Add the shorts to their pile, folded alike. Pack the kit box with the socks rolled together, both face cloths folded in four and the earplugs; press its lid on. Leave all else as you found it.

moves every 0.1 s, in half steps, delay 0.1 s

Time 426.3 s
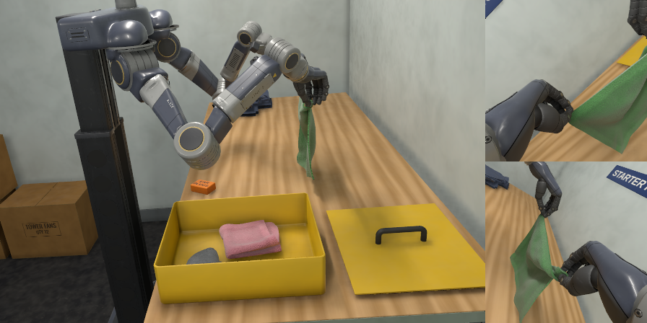C522 R541583564518595526554469578000t516541623i520555625m504552624r488550622l472551610e466586496 L541582622527596494407528523000t514453621i521446625m504448624r487450622l473448609e474598676

R486498503502530500500 L488498501
R486498503502530500500 L488498503500498498500
R486498501500530500500 L488498503
R486498503500528500500 L486498501500500498500
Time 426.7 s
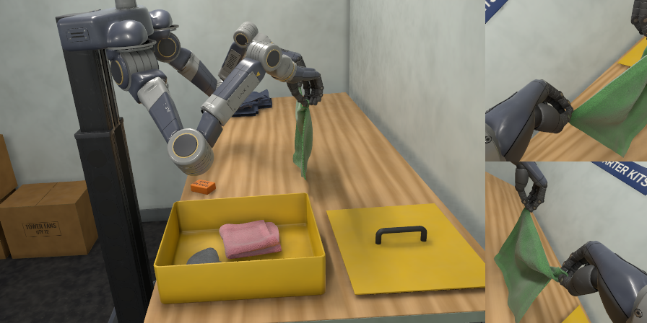C522 R538582564525595521570467564000t516541623i520555625m504552624r488550622l472551610e462589496 L539582622528596493407529521000t514453621i521446625m504448624r487450622l473448609e473599676

R486498503500528500500e498502498 L486498501500498496500
R486498503500530500500 L488498503
R486498503500530498500 L488500501
R486498505500528498500 L486498501500498498500
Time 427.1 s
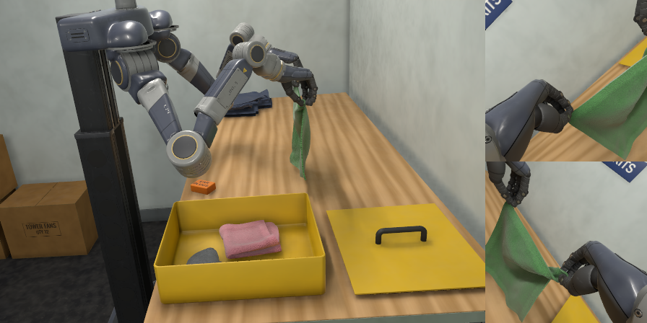C522 R536582564529594516582467546000t516541623i520555625m504552624r488550622l472551610e461590496 L537582622530595494407531520000t514453621i521446625m504448624r487450622l473448609e472600676

R486498503500528500500 L486498503
R488498503500528500500 L488498503
R488498503500528500500 L488498501498500498500
R488498503500526500500 L490498501498498498500
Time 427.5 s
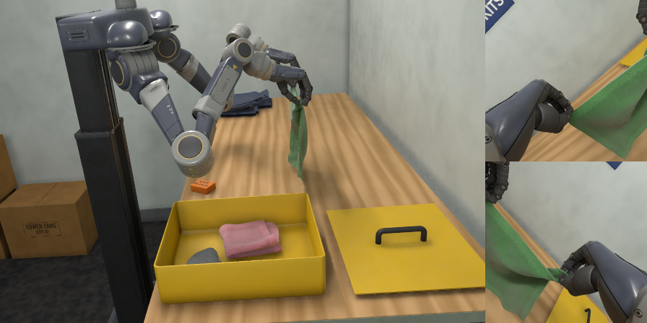C522 R534582564532594509590466527000t516541623i520555625m504552625r488550622l472551610e463592498 L534582622531595494407532519000t514453621i521446625m504448624r487450622l473448609e471601676

R488498503500526498500 L490498503500498498500
R488498503500526498500 L488498501
R488498503500524500500e525488513 L488498501500498498500
R490498503500522500500 L490500501
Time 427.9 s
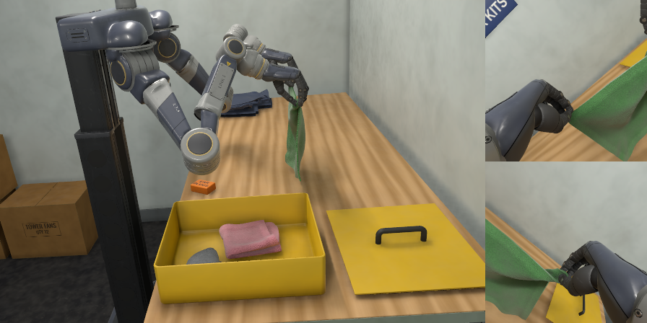C522 R532582564534594503593466509000t516541623i520555625m504552625r488550622l472551610e467592502 L532582623532594494407533518000t514453621i521446625m504448624r487450622l473448609e470602675

R490498503500520500500 L490500501
R490498503500518500500 L490498503500500498500
R494498502500512500500t501513495
Rr500499500
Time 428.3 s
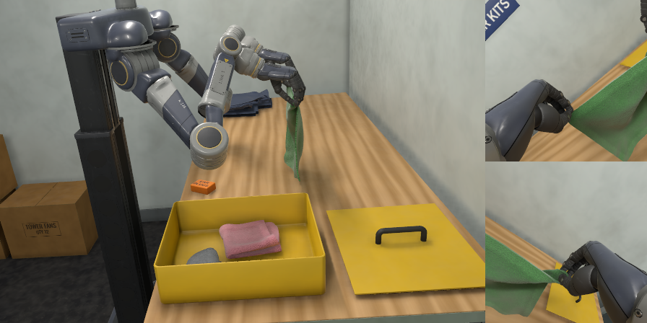C522 R530582564534594498594466495000t516541623i520555625m504553625r488550622l472551610e472590505 L531582623534594493408534517000t514453621i521446625m504448624r487450622l473448609e468603675

hold
hold
hold
hold
